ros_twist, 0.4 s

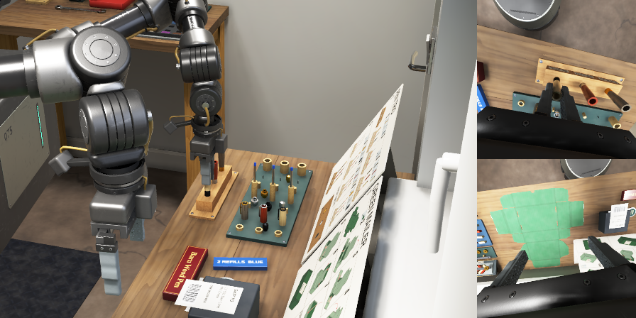R 458 -425 383, 0 0 -100, 0 100 0, 110. L 440 278 87, 0 0 -100, 12 99 0, 15. Base. Camera 726 -1231 1022, -12 86 -50, 99 14 1

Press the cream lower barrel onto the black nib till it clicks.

right_twist: {linear: {x: 0.000, y: 0.000, z: 0.000}, angular: {x: 0.00, y: 0.00, z: 0.00}}
right_gripper: {position: 0.110}
left_twist: {linear: {x: -0.002, y: 0.001, z: -0.020}, angular: {x: 0.00, y: 0.00, z: 0.00}}
left_gripper: {position: 0.000}
cmd_vel: {linear: {x: 0.000, y: 0.000}, angular: {z: 0.000}}
